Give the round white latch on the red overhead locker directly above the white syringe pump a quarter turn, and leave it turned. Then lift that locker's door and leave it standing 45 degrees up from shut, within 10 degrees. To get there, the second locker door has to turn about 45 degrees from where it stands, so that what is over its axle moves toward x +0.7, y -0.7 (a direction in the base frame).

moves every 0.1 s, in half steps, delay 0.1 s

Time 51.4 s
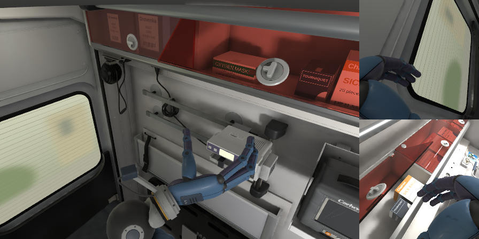C531 R522571345536467587591491459116t515473639i523611642m506611642r489612638e546685269 L298614383500600500511500401116t515527639i523389642m506389642r490388637e248622265

hold
hold
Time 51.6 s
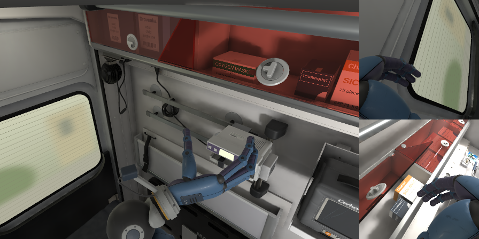C531 R522571345536467587591491459116t515473639i523611642m506611642r489612638e546686269 L298614383500600500511500401116t515527639i523389642m506389642r490388637e248622265

hold
hold
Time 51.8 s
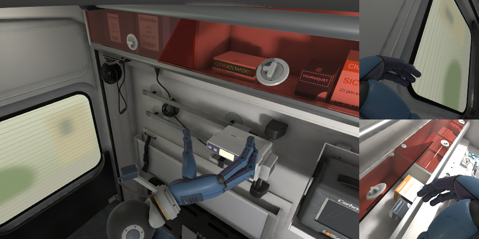C531 R522571345536467587591491459116t515473639i523611642m506611642r489612638e546686269 L298614383500600500511500401116t515527639i523389642m506389642r490388637e248622265

hold
hold
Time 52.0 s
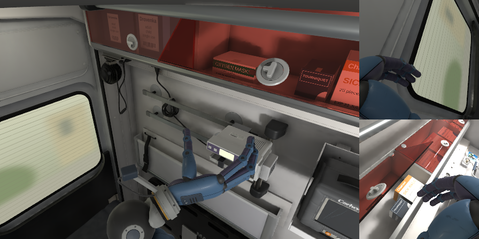C531 R522571345536467587591491459116t515473639i523611642m506611642r489612638e546686269 L298614383500600500511500401116t515527639i523389642m506389642r490388637e248622265

done
